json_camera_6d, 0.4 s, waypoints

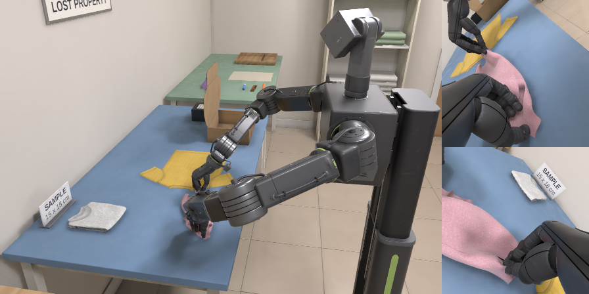R -76 171 1458, 0 91 42, -99 7 -15, 0, tips 12 36 104, 19 40 105, 3 40 106, -11 38 102, -24 40 92. L -59 290 1290, 1 90 44, 6 44 -90, 20, tips 13 -23 103, 18 -56 105, 3 -57 105, -11 -52 102, -23 -53 92. Base. Camera 821, -1 -91 -42
{"right": {"position": [-0.076, 0.171, 1.458], "rotation": [0.164, 0.416, -0.894, -0.986, 0.067, -0.150], "gripper": 0.000, "thumb": [0.012, 0.036, 0.104], "index": [0.019, 0.040, 0.105], "middle": [0.003, 0.040, 0.106], "ring": [-0.011, 0.038, 0.102], "little": [-0.024, 0.040, 0.092]}, "left": {"position": [-0.059, 0.290, 1.290], "rotation": [0.998, -0.032, 0.048, 0.057, 0.438, -0.897], "gripper": 0.020, "thumb": [0.013, -0.023, 0.103], "index": [0.018, -0.056, 0.105], "middle": [0.003, -0.057, 0.105], "ring": [-0.011, -0.052, 0.102], "little": [-0.023, -0.053, 0.092]}, "base": [0.000, 0.000, 0.000]}

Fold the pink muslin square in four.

{"right": {"position": [-0.076, 0.171, 1.458], "rotation": [0.164, 0.416, -0.894, -0.987, 0.067, -0.149], "gripper": 0.000, "thumb": [0.018, 0.069, 0.083], "index": [0.014, 0.019, 0.093], "middle": [0.005, 0.028, 0.099], "ring": [-0.011, 0.038, 0.102], "little": [-0.023, 0.040, 0.092]}, "left": {"position": [-0.059, 0.293, 1.289], "rotation": [0.998, -0.033, 0.047, 0.057, 0.435, -0.898], "gripper": 0.000, "thumb": [0.017, -0.056, 0.089], "index": [0.016, -0.037, 0.098], "middle": [0.003, -0.043, 0.101], "ring": [-0.011, -0.048, 0.102], "little": [-0.023, -0.050, 0.092]}, "base": [0.000, 0.000, 0.000]}
